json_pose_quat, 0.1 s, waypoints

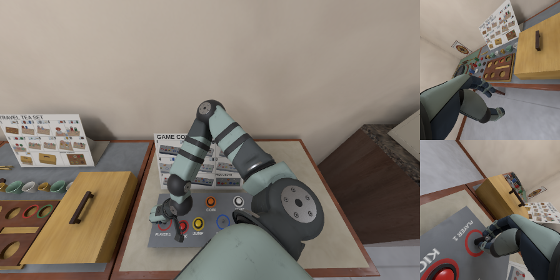R 323 6 892, 0 0 -100, 67 74 0, 9, tips 13 28 105, 20 51 105, 5 48 105, -9 37 47. L 340 464 1113, 0 0 -100, -98 -17 0, 34, tips 13 -16 105, 20 -62 105, 5 -62 106, -8 -34 55. Base. Head -42 49. Camera 111 -50 1519, 48 -44 -76, -67 -74 0
{"right": {"position": [0.323, 0.006, 0.892], "rotation": [0.001, -0.357, -0.934, 0.001], "gripper": 0.009, "thumb": [0.013, 0.028, 0.105], "index": [0.020, 0.051, 0.105], "middle": [0.005, 0.048, 0.105], "ring": [-0.009, 0.037, 0.047]}, "left": {"position": [0.340, 0.464, 1.113], "rotation": [0.002, 0.766, -0.643, 0.000], "gripper": 0.034, "thumb": [0.013, -0.016, 0.105], "index": [0.020, -0.062, 0.105], "middle": [0.005, -0.062, 0.106], "ring": [-0.008, -0.034, 0.055]}, "base": [0.000, 0.000, 0.000], "head": [-0.732, 0.858]}

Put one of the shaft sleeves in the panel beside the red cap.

{"right": {"position": [0.329, -0.006, 0.930], "rotation": [0.003, -0.350, -0.937, 0.001], "gripper": 0.023, "thumb": [0.013, 0.020, 0.105], "index": [0.020, 0.060, 0.105], "middle": [0.005, 0.058, 0.105], "ring": [-0.009, 0.036, 0.050]}, "left": {"thumb": [0.013, -0.015, 0.104], "index": [0.021, -0.062, 0.105], "middle": [0.005, -0.063, 0.106]}, "head": [-0.727, 0.858]}
